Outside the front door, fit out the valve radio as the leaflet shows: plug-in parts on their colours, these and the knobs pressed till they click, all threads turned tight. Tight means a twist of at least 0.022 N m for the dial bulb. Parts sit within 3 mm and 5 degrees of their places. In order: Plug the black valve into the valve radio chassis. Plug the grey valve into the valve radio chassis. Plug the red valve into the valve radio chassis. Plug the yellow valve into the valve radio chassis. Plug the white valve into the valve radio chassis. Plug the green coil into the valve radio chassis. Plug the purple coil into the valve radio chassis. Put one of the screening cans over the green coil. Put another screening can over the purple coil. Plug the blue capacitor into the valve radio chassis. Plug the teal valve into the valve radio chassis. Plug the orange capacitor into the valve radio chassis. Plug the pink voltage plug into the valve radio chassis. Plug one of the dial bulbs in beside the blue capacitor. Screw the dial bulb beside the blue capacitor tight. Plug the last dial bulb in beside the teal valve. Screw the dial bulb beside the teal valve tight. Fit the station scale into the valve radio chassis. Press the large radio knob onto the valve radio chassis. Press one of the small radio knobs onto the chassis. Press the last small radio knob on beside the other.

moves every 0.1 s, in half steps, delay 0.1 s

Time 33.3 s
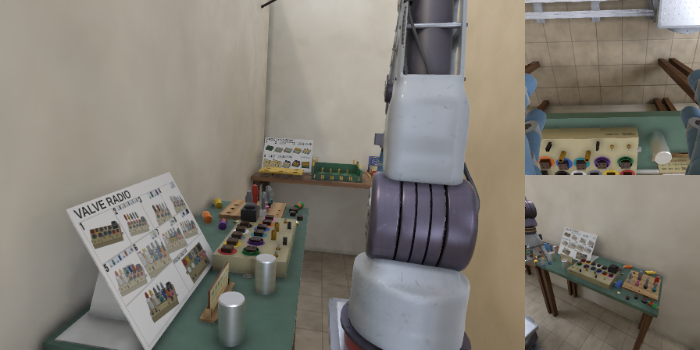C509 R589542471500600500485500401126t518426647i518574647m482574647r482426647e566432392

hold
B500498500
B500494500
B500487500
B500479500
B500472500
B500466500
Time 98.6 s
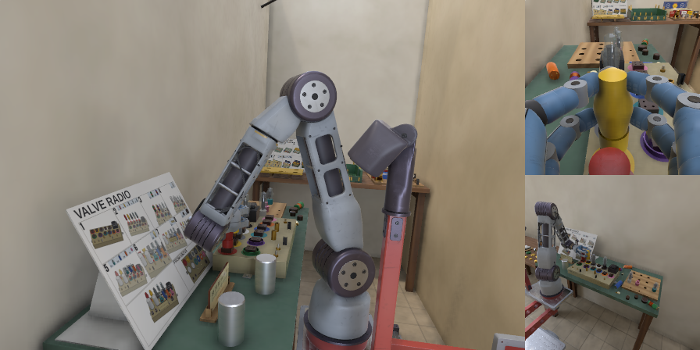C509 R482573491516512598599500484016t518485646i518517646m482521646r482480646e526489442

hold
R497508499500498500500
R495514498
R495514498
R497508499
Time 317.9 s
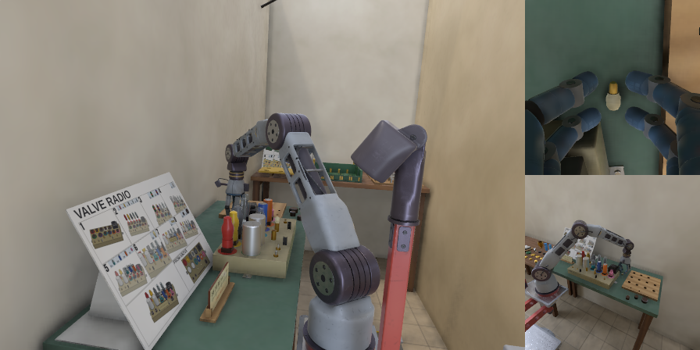C509 R476600576500600500524500597023t519480647i518519646m482519647r482481647e520511497

R501526502502502499500
R499532503
R500526500t500503500i500499500m500498500r500502500
R500518500t500506500i500495500m500495500r500505500
R500508500
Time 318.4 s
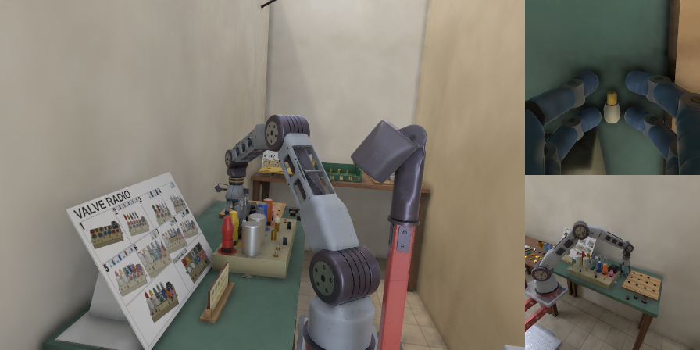C509 R476606577500600500525500597019t519483647i518518646m482518647r482482647e519513499

Rt500506500i500495500m500495500r500505500
R500504500i500495500m500495500r500505500
Rt500503498i500496498m500496498r500504498
Rt500505497i500493497m500491496r500509496
Rt500507496i500490495m500487494r500513494
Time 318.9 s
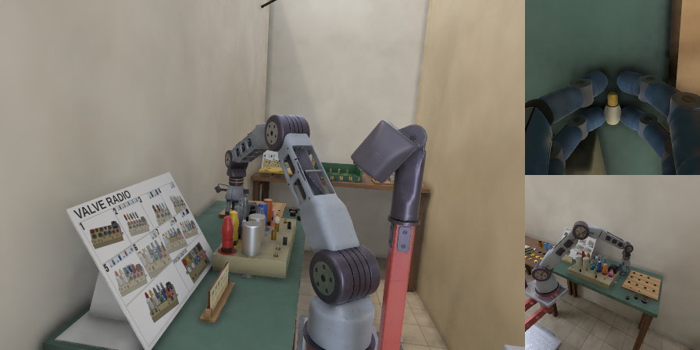C509 R476606577500600500525500597005t519490645i518510645m482514646r482486646e519513499

hold
R500500500i500495498
R498486496500504500500t500502499
R496470491500508500500
R487460467500520500500
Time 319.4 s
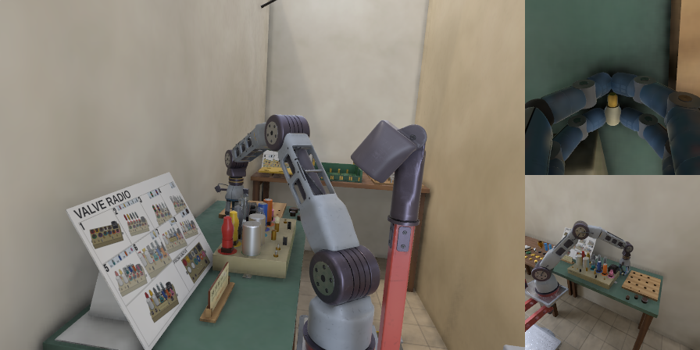C509 R476604576500600500528499596000t519493644i518506643m482513646r482486646e520512498

R477466440500534500500t500496502i500505502m500497499r500504499
R467476414500550500500
R461488401500562500500r500504499
R457494394498568501500t500502499i500498499m500491497r500509497
R458498396498568501500t500506497i500492497m500487495r500513495
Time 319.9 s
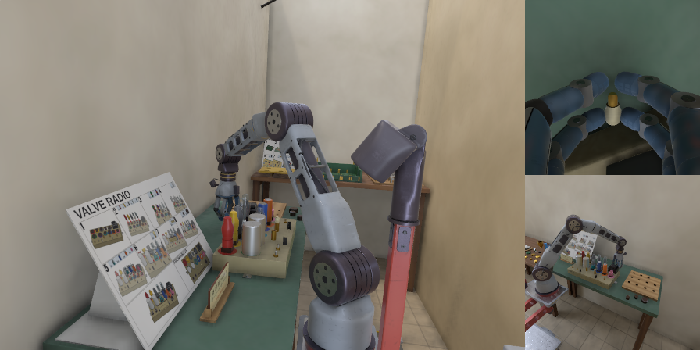C509 R467598555500600501567499575004t519490645i518510645m482514646r482486646e519502483

R460504395498568501500
R460510395500566500500i500495498r500512495
R466520408500556500500t500499500i500501500m500492497r500508497
R473530429500542500500t500496502i500505502m500497499r500503499
R483534459498526501500
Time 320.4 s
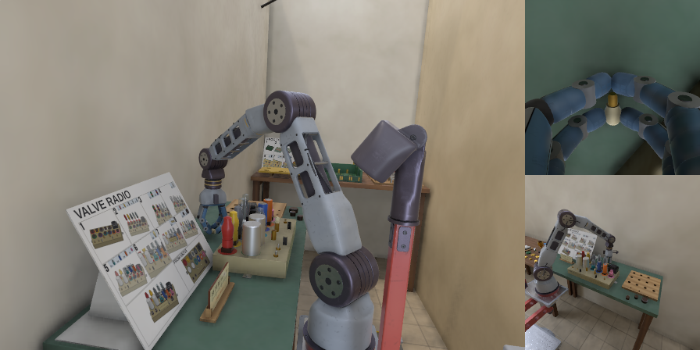C509 R459602531500600501595499532000t519492644i518507644m482514646r482486646e518497471

R492534484498512501500t500501500i500499500m500492497r500508497
R498524496t500505498i500493497m500487495r500513495
hold
R500504500500500500500
Rt500499500i500501500m500492497r500508497
Rt500496501i500505502m500497499r500503499
R500502500t500494502i500507502m500499500r500501500
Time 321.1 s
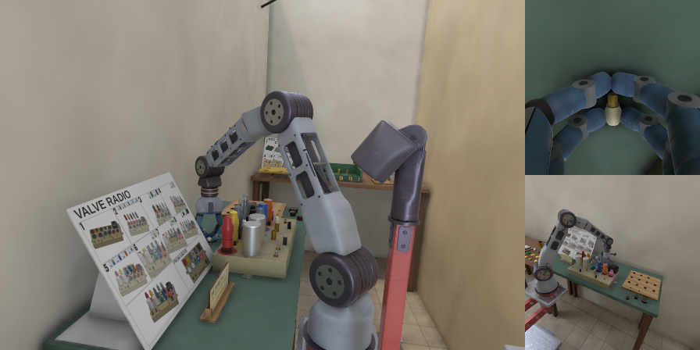C509 R458607528500600500596500527000t519492644i518507643m482514646r482487646e517498471

Rt500491502i500510503m500504501r500496501
Rt500490502i500511502m500506501r500493501
Rt500492501m500507501r500493501
Rt500493501i500506501m500507501r500493501
R501500502i500505501m500506501r500494501
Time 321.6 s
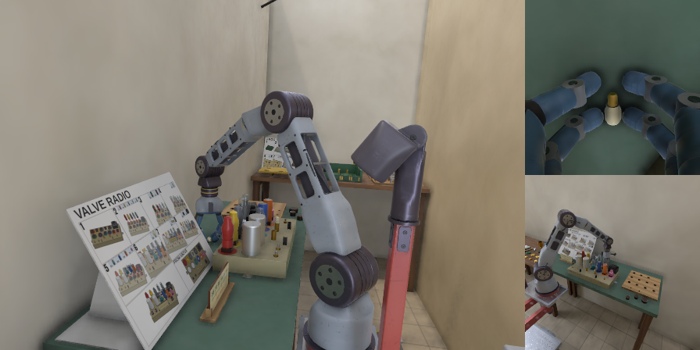C509 R458606528500600500596500527021t519481646i518518646m482518646r482482646e517498471

R501490502t500496501m500505501
R501476502t500497500i500504500r500496500
R500466500t500501500i500501500m500501500r500499500
R500466500i500499500m500498500r500502500
R500478500
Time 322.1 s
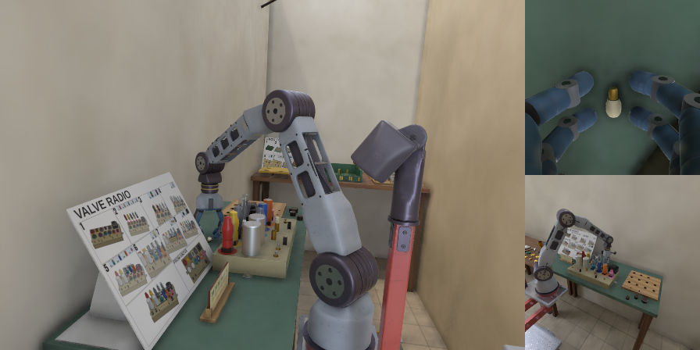C509 R458602528500600500596500527029t519477647i518523647m482523647r482477647e519497470

hold
hold
hold
R499500498500488500500
R500498496500474500500
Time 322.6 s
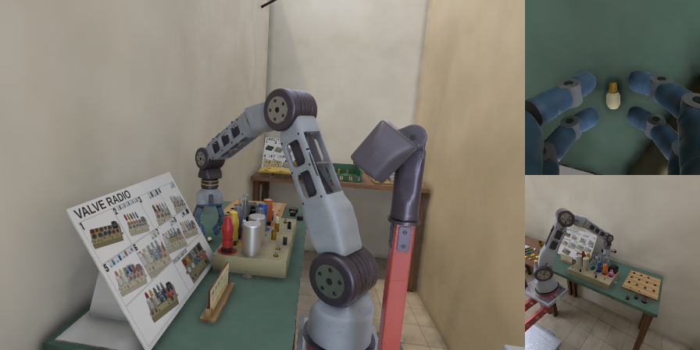C509 R458600528500600500596500529027t519479647i518521647m482521647r482479647e519496469

R502496495500458500500
R503494492500446500500
R503494492500436500500
R502496490500432500500
R501496493498430501500
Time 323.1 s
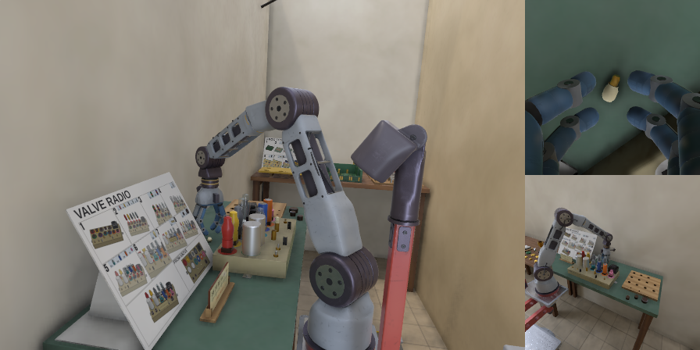C509 R458598526500600500571500571027t519479647i518521647m482521647r482479647e520495468

R501496493498430501500
R503496492500430500500
R503498492500430500500
R501496493500430500500
R501496493500432500500
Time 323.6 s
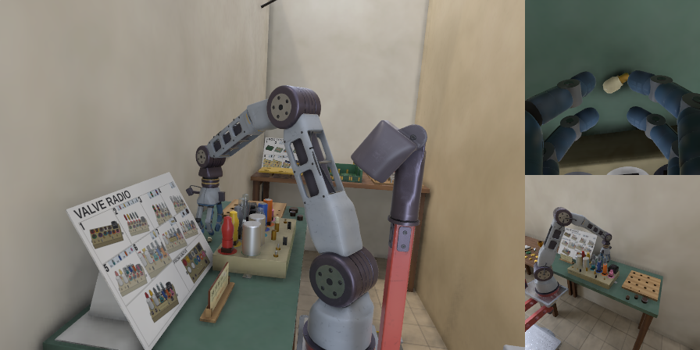C509 R459598524500600500516500599027t519479647i518521647m482521647r482479647e521495467

R503496492500432500500
R501498493498430501500
R501498493498430501500
R501500493500430500500
R503500492500430500500
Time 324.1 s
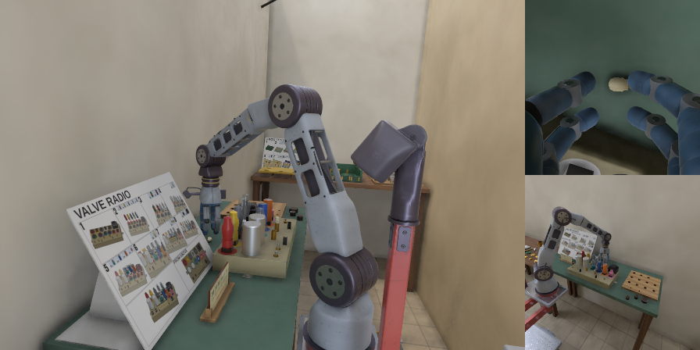C509 R459597523500600499456501590027t519479647i518521647m482521647r482479647e522494465

R503500492500430500500
R503500492498430501500
R503502492498430501500
R502504495500430500500
R502504495501430502500
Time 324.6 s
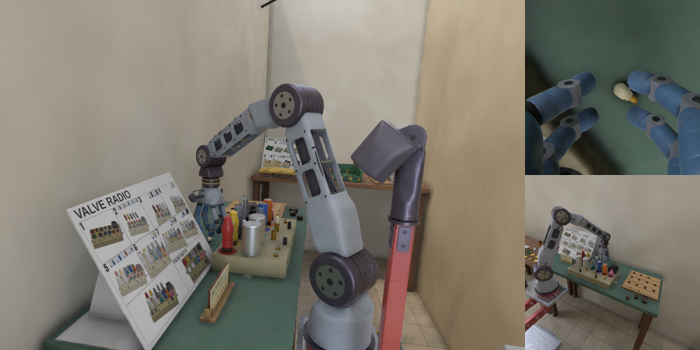C509 R460597521500600499412501547027t519479647i518521647m482521647r482479647e522494464

R501506493500430500500
R502506495500432500500
R500510496500434500500
R501510497498438501500
R499508498498450501500
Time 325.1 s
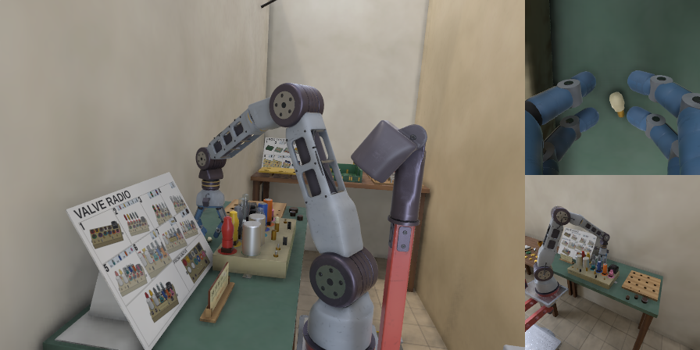C509 R460599519501600499401500489027t519479647i518521647m482521647r482479647e522494464

R500506500500466500500
R500504500500482500500
hold
hold
R502510504
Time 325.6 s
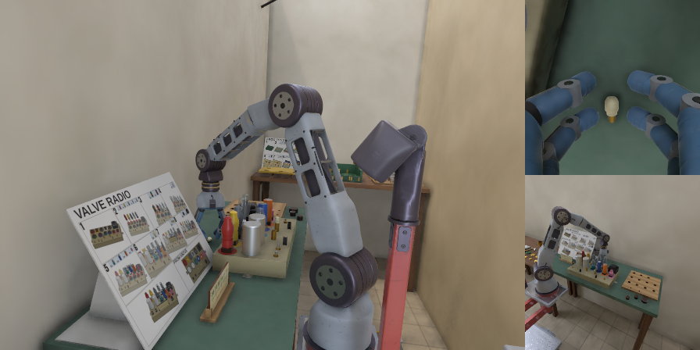C509 R460600519501600498404500473027t519479647i518521647m482521647r482479647e522494465

R501522506500502500500
R500530504
R501528502t500503500i500498500m500497500r500502500
R500518500t500506500i500494500m500494500r500506500
R500508500t500506500
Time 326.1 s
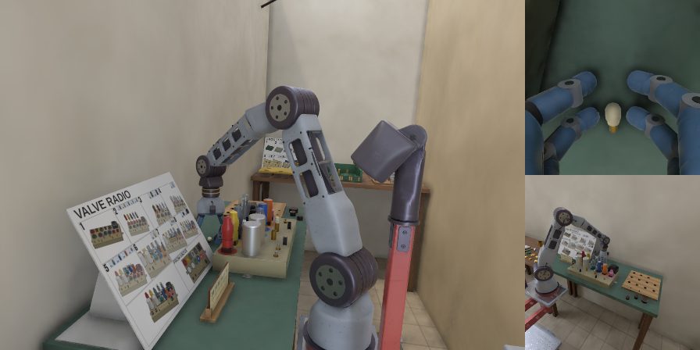C509 R460606520501600498403500474022t519481647i518519647m482519647r482481647e520495467

R500502500t500506500i500494500m500494500r500506500
Rt500502499i500498499m500497499r500502499
Rt500505498i500493497m500492497r500507497
Rt500508496i500489495m500488495r500512495
Rt500509497i500488496m500486495r500514495
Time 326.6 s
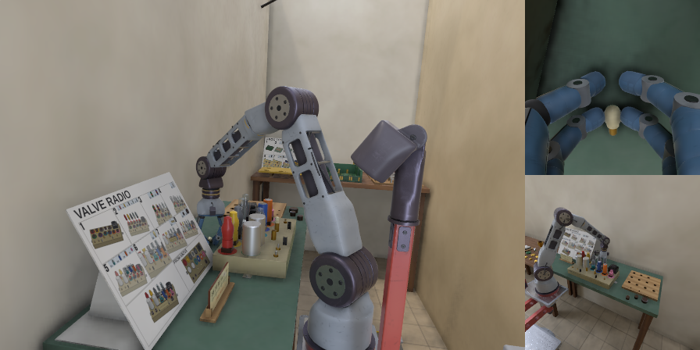C509 R460606520501600498403500474004t519490645i518510644m482514646r482486646e520495467

Rm500487495
Rt500503499
Rt500496502i500504502m500496499r500504499
R500496500t500495502i500506503m500499500r500502500
R500476500i500506503r500502500
R502450499t500498501m500497500r500503500
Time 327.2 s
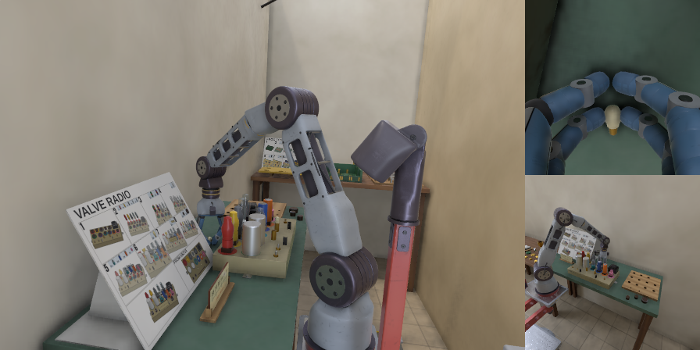C509 R460605520501600498403500474005t519489646i518510646m482514647r482485647e520495466

R512414497r500504500
R522390496
R535376495m500496499r500505499
R537382494m500495498
R535404495r500506498
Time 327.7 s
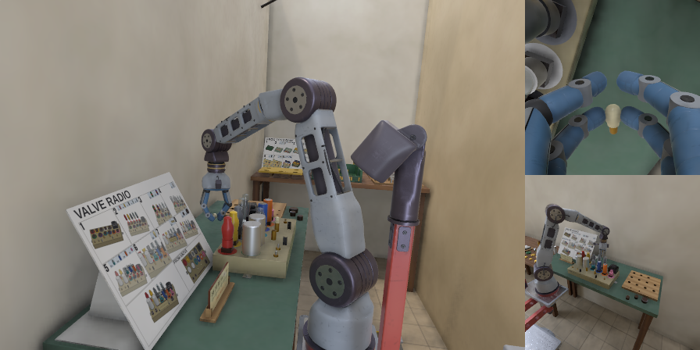C509 R467578519500600499403500474007t519488646i518512647m482514648r482486648e532489457

R525434497m500494498
R514464498
Rm500494498r500507497
hold
Rm500493498r500507497
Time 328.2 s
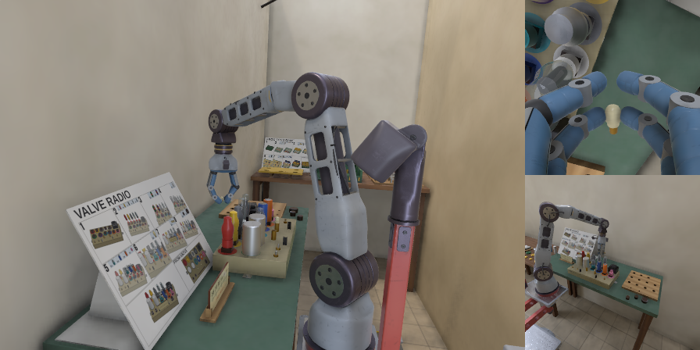C509 R470569518501600498403500474007t519488646i518512647m482514647r482486647e535488454

Rr500507497
Rm500492497 B500503500
Rr500508497 B500513500
Rm500491497 B500529500
B500545500
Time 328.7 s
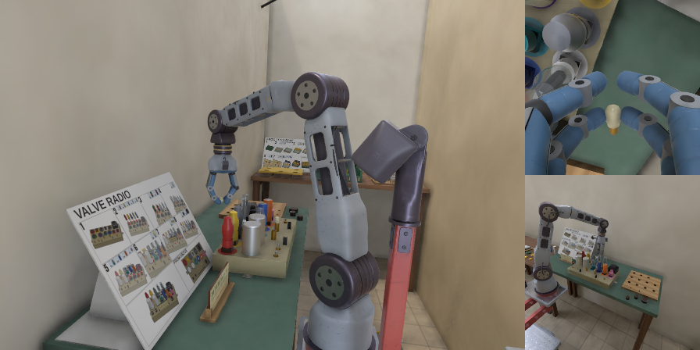C509 R469569513501600498403500474007t519488646i518512647m482514647r482486647e534488449

Rm500491497r500509497 B501556501
B501559501
Rm500490496r500509496 B500556500
B500547500
Rr500510496 B500533500
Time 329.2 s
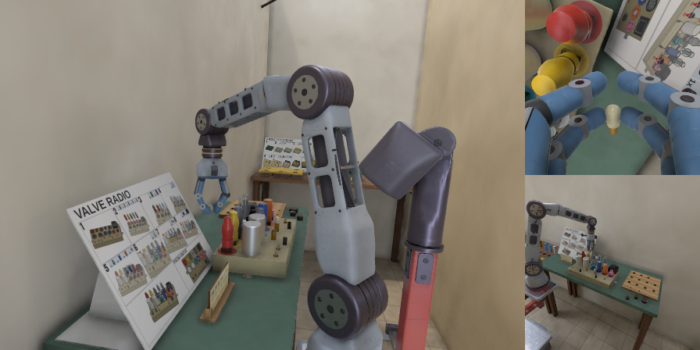C509 R465569485501600498403500474007t519488646i518512647m482514647r482486647e530488422

Rm500490496 B500516500
Rm500489496
Rr500511496
hold
hold
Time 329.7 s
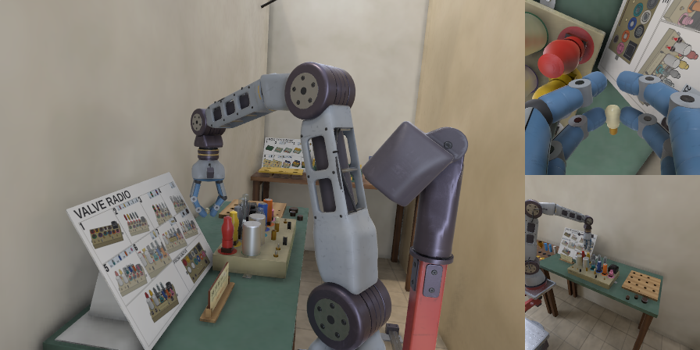C509 R464569482501600498403500474007t519488646i518512647m482514647r482486647e529488418

Rm500488495
Rr500512496
hold
hold
Rm500488495r500513495
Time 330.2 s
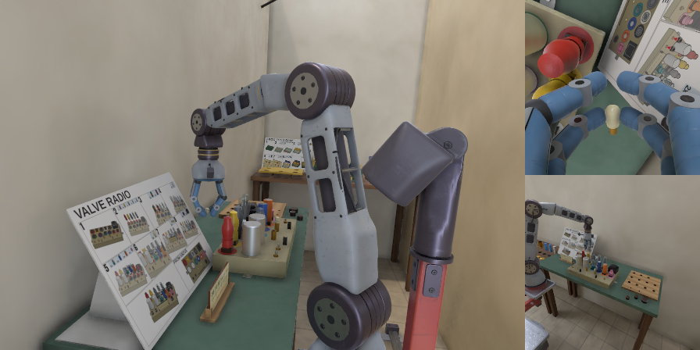C509 R464569482501600498403500474007t519488646i518512647m482513647r482486647e529488418

R505494502
R516480506m500487495
R536468516r500514495
R567468531
R587476539494506501500
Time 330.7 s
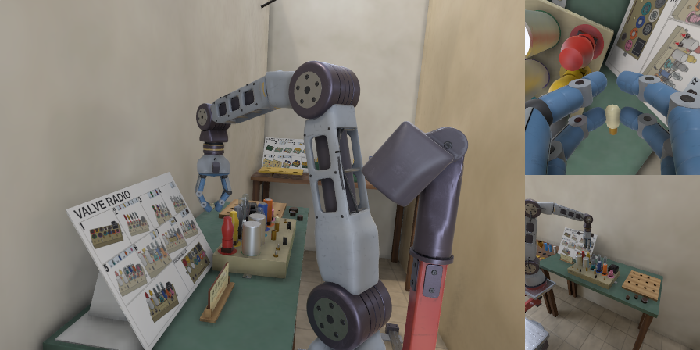C509 R471564485500600498403500474007t519488646i518512647m482513647r482486647e533487416

R584484538475520503500r500514494
R569494534459534506500m500486495
R556498531451542509500r500515494
R549500526450544512500
R544502524450546516500r500515494
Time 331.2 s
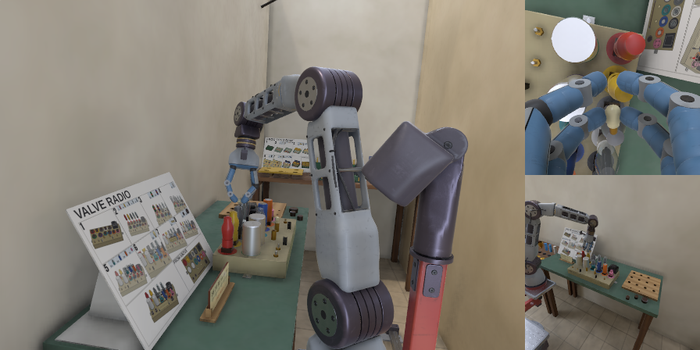C509 R488561492489594467401490504007t519488646i518512647m482513647r482487647e535490428

R542502520451548518500m500485494
R542502520453548522500
R542504518455548523500
R541506516459550526500r500516493
R540506515462550527500m500484493
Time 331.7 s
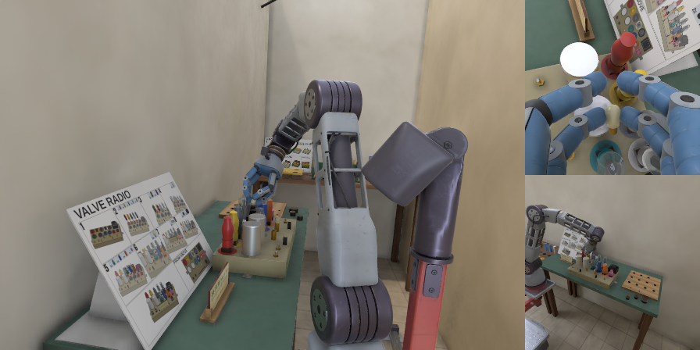C509 R498561497453570446416483551007t519488646i518512647m482513647r482487647e542493441

R540506515463552530500
R540510515466552531500
R539512513469554532500
R538514511470554531500m500484493r500517493
R540516510473554532500
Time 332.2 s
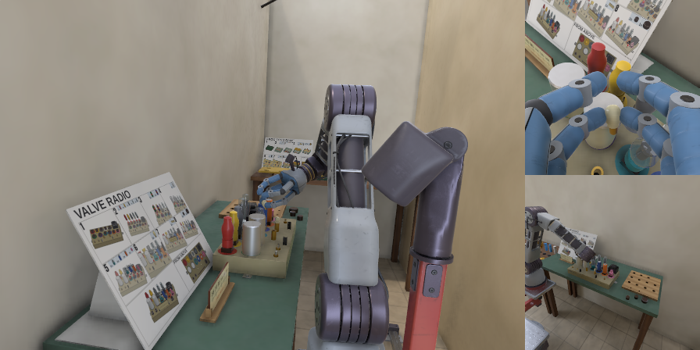C509 R507563501415536461454485587007t519488646i518512647m482513647r482487647e552494443

R537522509478556532500m500483493
R535528508479558532500r500517492
R529534506481558531500
R521542503485554529500
R513546500489544523500m500483492r500518492
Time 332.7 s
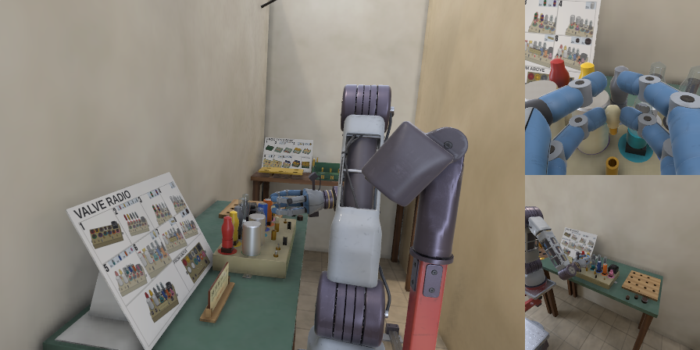C509 R514569504400505505504496600007t519488646i518512647m482513647r482487647e560495442

R505544497495524513500
R502536499m500482492
R500520500500502500500
hold
hold
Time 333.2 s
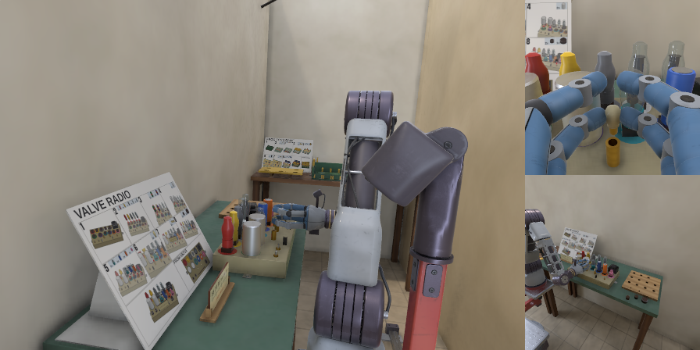C509 R515576504401500516516500599007t519488646i518512647m482513647r482487647e563497446

hold
R498508501497498497500m500481492r500519492
R496518500495500494500
R496518500495500494500
R500514500
R501510502r500519491
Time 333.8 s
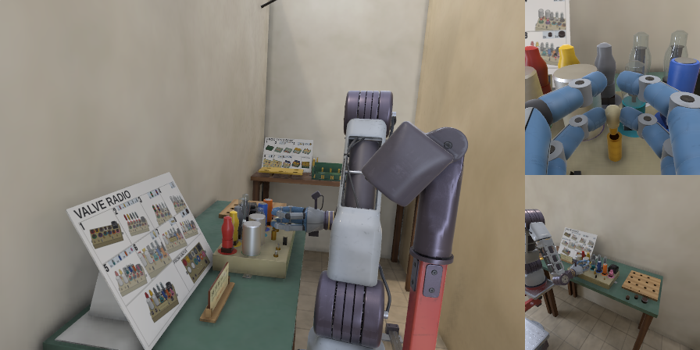C509 R515579504401504516516502599007t519488646i518512647m482513647r482487647e563497447

R500510500
R500508500r500520491
R500508500m500480491
R500506500
hold
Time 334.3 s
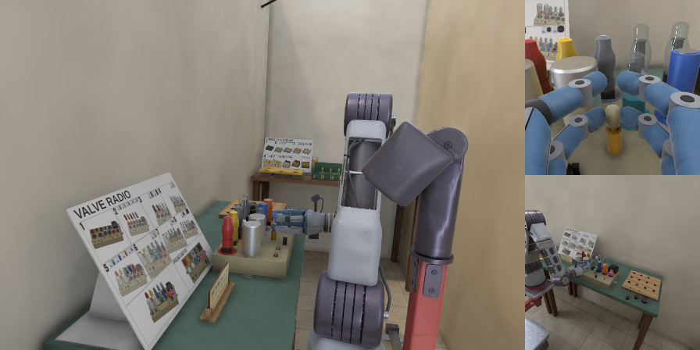C509 R515582504401504516516502599007t519488646i518512647m482513647r482487647e563498449

hold
Rt500498500i500502500m500482492r500518491
Rt500494500i500506500m500486492r500514492
Rt500493500i500507500m500489493r500511492
Ri500506500m500490493r500510493
Rm500491494r500509494
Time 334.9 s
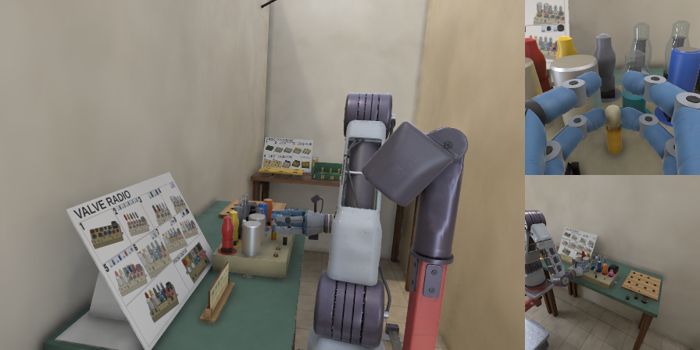C509 R514582504401504516516502599020t519482646i518518647m482514645r482487645e563498449

Rm500491495r500508495
R503500501501498497500m500492496r500507497
R505500502504490485500m500493497r500505498
R506502504508482470500m500494498r500504499
R508502507513474457500m500496499r500504499
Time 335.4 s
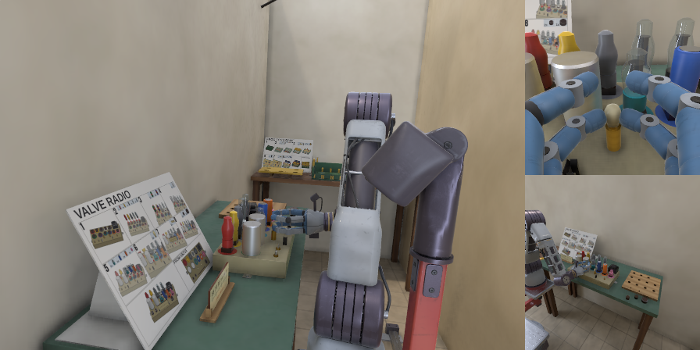C509 R515582504401513509509498600022t519481646i518519647m482512643r482487644e562497447

R506502508515470451500m500499500r500502500
R504500509517468446500m500505502r500500501
R503502507518466443500m500508503r500498501
R502500508519464441500m500508503r500495502
R499500507518464439500m500506502r500494502
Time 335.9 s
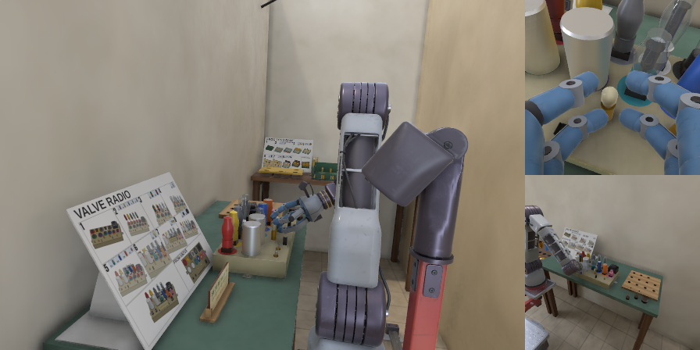C509 R517584506419557488476486596022t519481646i518520647m482516645r482486645e555492438

R496500506518464439500r500494502
R496500506517464441500
R496502506516466444500
R494500505516470449500
R493502503516472453500
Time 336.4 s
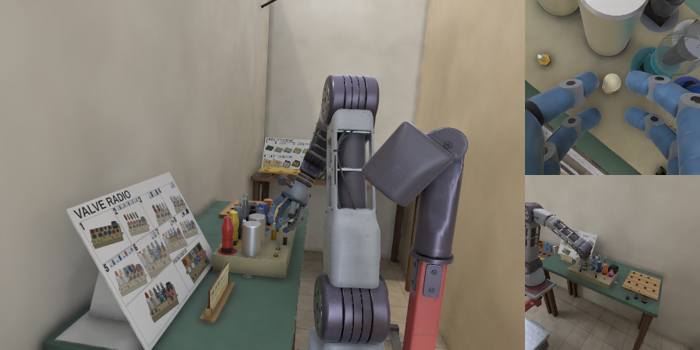C509 R517585507462591482443493582022t519481646i518520647m482519646r482481647e546490433

R493502503513476461500
R496502502506486475500
hold
hold
hold
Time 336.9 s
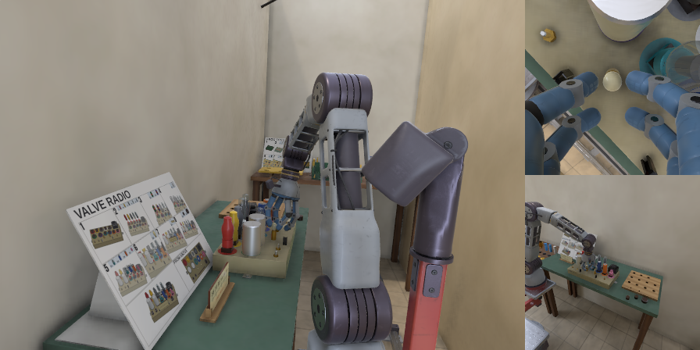C509 R517586508482597484434500575022t519481646i518520647m482519646r482481647e543490432

hold
R499500498
hold
R499500498
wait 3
R499498503502492499500t500503500i500496500m500497500r500503500
R498496505502488499500t500505500i500495500m500496500r500505500
R499498503500494500500i500495500m500496500
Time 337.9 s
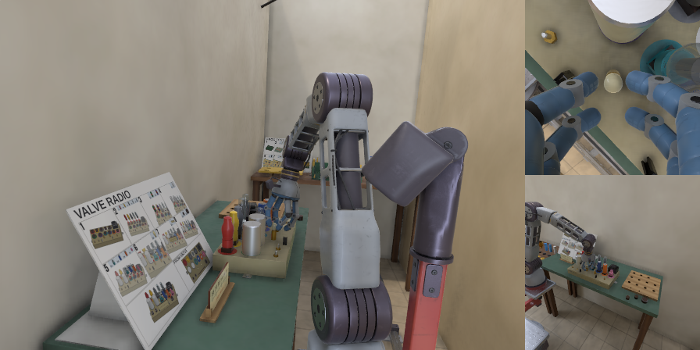C509 R517586508483597484431500572020t519482646i518518647m482518646r482482647e543490432

R502500499500510500500t500505500i500495500m500496500r500505500
R507500492500552500500t500501500i500499500m500499500r500501500
R508500485500592500500t500504498i500493497m500494498r500506498
R509500481501614502500t500509496i500487494m500489495r500511495
R503500479501618502500t500511495i500484493m500486494r500515493
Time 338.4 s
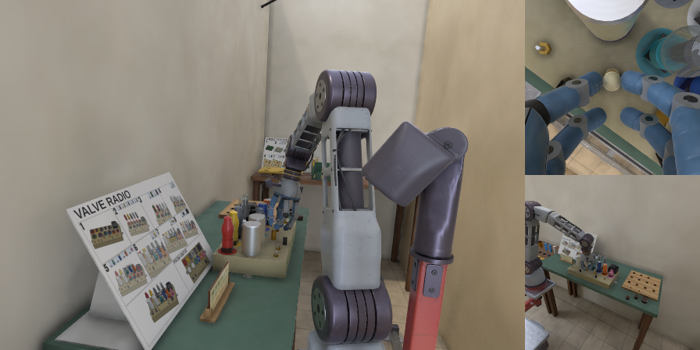C509 R518586506478597492467500594012t519486646i518514646m482512645r482488646e545488423

R501498478500616500500r500511495
R495498480500610500500t500510496i500487494r500507497
R496498486500580500500t500504499i500494498m500498499r500502499
R497498493500542500500t500499500i500501500m500501500r500499500
Rr500499500
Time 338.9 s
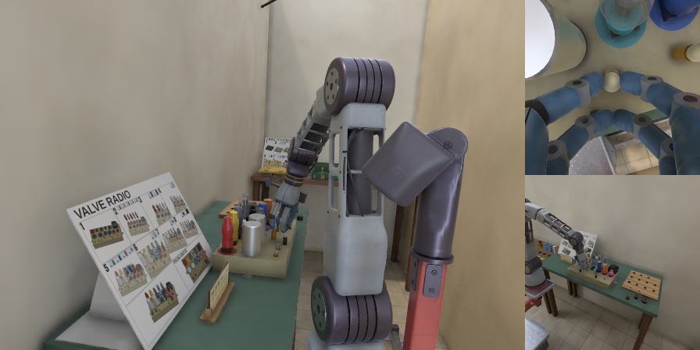C509 R518586502479597513550499586012t519486646i518513646m482507643r482494643e546485410

R500500500500496500500t500499500i500501500m500501500r500498500
R503500507500460500500t500499500i500501500m500502500
R507500515500422500500t500498500i500502500m500503500r500497500
R505500520500396500500t500497499i500503499m500504500r500497500
R500500520500386500500
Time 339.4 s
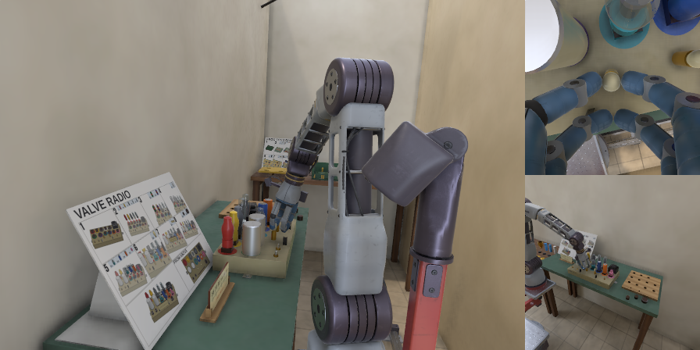C509 R518585504477597505519499598017t519483647i518516646m482510643r482491643e546486417

R495502522500384500500t500499500i500502500m500505502r500494502
R492502521500382500500t500498501i500502501m500507504r500493504
R492502515500406500500t500502501i500498501m500503503r500498503
R494500507500444500500t500504501i500496501m500499502r500501502
R497500503500478500500t500505500i500495500m500496500r500504500
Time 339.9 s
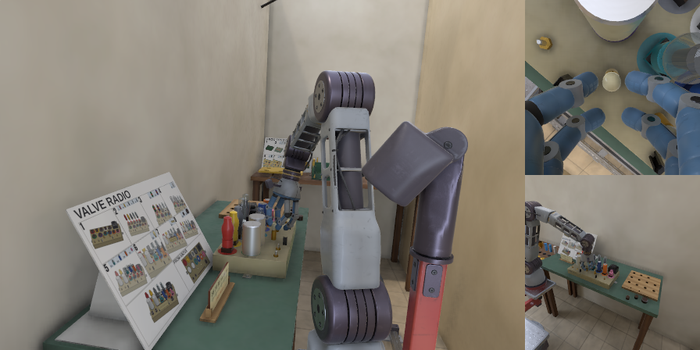C509 R517586508482597485433499575020t519482647i518518647m482516646r482485647e543490431

R498500501500498500500t500505500i500495500m500496500
R505500496500534500500t500504498i500494498m500495498r500506498
R509500487500580500500t500508497i500489496m500489496r500511496
R509498481500610500500t500512495i500483493m500485493r500516493
R505498478500618500500i500484493
